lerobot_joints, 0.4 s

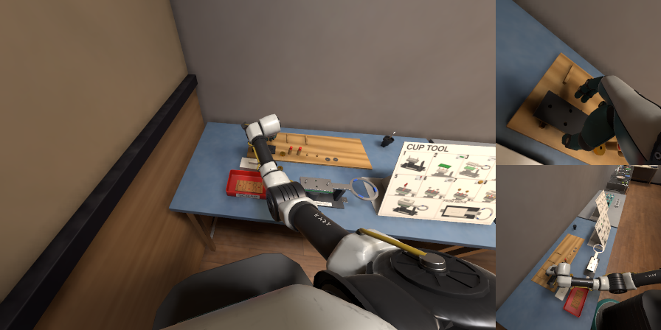R joints 43 0 54 -15 -63 26, 664 -272 62, 0 0 -100, 92 -39 0, 66, tips 15 6 124, 24 87 125, 7 88 126, -10 40 66, -21 39 59. Torso joints 444. Base. Head -15 50. Camera 68 -23 663, 62 -17 -77, -26 -97 0
{"j1.pos": 43.1, "j2.pos": 0.1, "j3.pos": 54.1, "j4.pos": -15.4, "j5.pos": -63.2, "j6.pos": 25.8, "grip.pos": 69, "thumb_x.pos": 14.9, "thumb_y.pos": 6.0, "thumb_z.pos": 124.4, "index_x.pos": 24.2, "index_y.pos": 87.4, "index_z.pos": 125.2, "middle_x.pos": 6.6, "middle_y.pos": 87.6, "middle_z.pos": 125.6, "ring_x.pos": -9.7, "ring_y.pos": 40.5, "ring_z.pos": 66.0, "little_x.pos": -21.4, "little_y.pos": 38.8, "little_z.pos": 59.3, "t1.pos": 444.4, "forward.pos": 0.0, "left.pos": 0.0, "turn_left.pos": 0.0, "pan.pos": -15.1, "tilt.pos": 50.0}

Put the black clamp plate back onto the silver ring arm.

{"j1.pos": 43.0, "j2.pos": 0.0, "j3.pos": 52.0, "j4.pos": -15.9, "j5.pos": -61.1, "j6.pos": 26.6, "grip.pos": 69, "thumb_x.pos": 15.0, "thumb_y.pos": 6.1, "thumb_z.pos": 124.4, "index_x.pos": 24.2, "index_y.pos": 87.4, "index_z.pos": 125.1, "middle_x.pos": 6.6, "middle_y.pos": 87.7, "middle_z.pos": 125.6, "ring_x.pos": -9.8, "ring_y.pos": 40.5, "ring_z.pos": 66.0, "little_x.pos": -21.2, "little_y.pos": 38.7, "little_z.pos": 59.3, "t1.pos": 444.4, "forward.pos": 0.0, "left.pos": 0.0, "turn_left.pos": 0.0, "pan.pos": -15.1, "tilt.pos": 50.0}
